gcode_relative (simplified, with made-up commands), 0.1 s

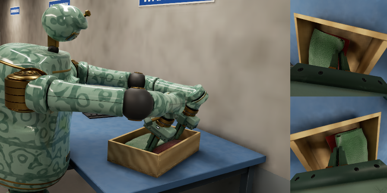R 460 29 71, -33 22 -92, -76 51 40, 4. L 580 204 70, -32 21 -92, 76 -52 -38, 6. Base. Camera 405 -1100 496, 2 98 -20, 100 -1 6

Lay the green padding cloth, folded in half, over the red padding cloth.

T1 G91 G1 X-0.2 Y0.5 Z0.3 A0.0 B0.0 C0.0 S22.5
T2 G91 G1 X-0.3 Y0.5 Z-0.7 A0.0 B0.0 C0.0 S21.6
